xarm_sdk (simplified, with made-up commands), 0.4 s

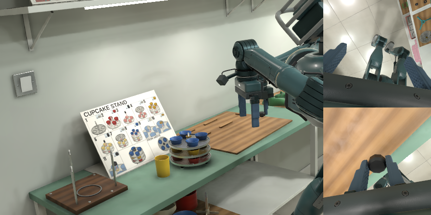R 219 -442 103, -1 0 -100, -94 -33 1, 32. L 311 268 302, 0 0 -100, 26 -97 0, 110. Base. Camera 366 1520 689, 16 -95 -26, -98 -14 -10
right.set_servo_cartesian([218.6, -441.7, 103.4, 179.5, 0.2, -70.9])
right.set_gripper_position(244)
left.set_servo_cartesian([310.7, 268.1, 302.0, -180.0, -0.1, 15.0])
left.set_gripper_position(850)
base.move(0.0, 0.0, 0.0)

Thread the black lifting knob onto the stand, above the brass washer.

right.set_servo_cartesian([309.5, -358.6, 121.6, 179.5, 0.3, -46.7])
right.set_gripper_position(169)
left.set_servo_cartesian([310.8, 268.3, 302.0, -180.0, -0.1, 15.0])
base.move(-0.3, -0.1, 0.0)
